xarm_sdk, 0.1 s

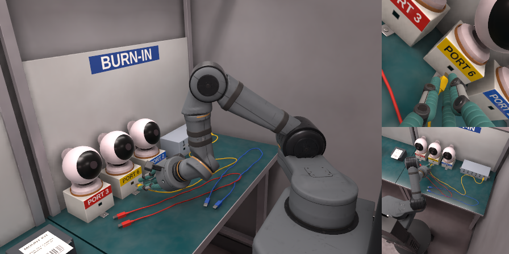R 625 -10 57, 87 -4 -50, 50 -3 87, 17. Base. Camera -14 594 593, 54 -76 -36, -83 -56 -5
arm.set_servo_cartesian([625.2, -9.9, 56.9, 120.0, -0.5, 87.3])
arm.set_gripper_position(110)
base.move(0.0, 0.0, 0.0)

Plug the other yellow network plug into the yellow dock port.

arm.set_servo_cartesian([628.3, -10.6, 56.9, 119.5, -0.3, 87.3])
arm.set_gripper_position(55)
base.move(0.0, -0.1, 0.0)
